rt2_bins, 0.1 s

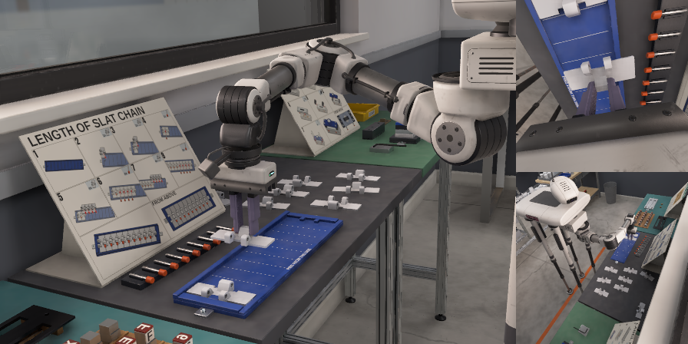R 576 253 78, 2 -2 -100, 100 3 2, 20. Base. Camera 39 1139 477, 48 -83 -28, -87 -48 -5

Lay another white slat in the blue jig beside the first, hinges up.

0 121 142 123 128 128 125 233 128 128 128
